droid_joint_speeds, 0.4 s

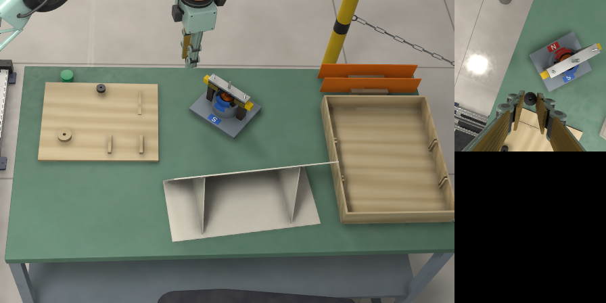R joints -6 57 63 0 61 -160, 1016 110 172, -2 1 -100, -24 -97 0, 27. Torso joints 155. Base. Camera 249 -1007 1740, 37 42 -83, 84 -53 10

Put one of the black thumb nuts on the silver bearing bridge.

[0.13, 0.15, -0.38, 0.00, 0.20, -0.29, 0.92, 0.000, 0.000, 0.000, 0.000]
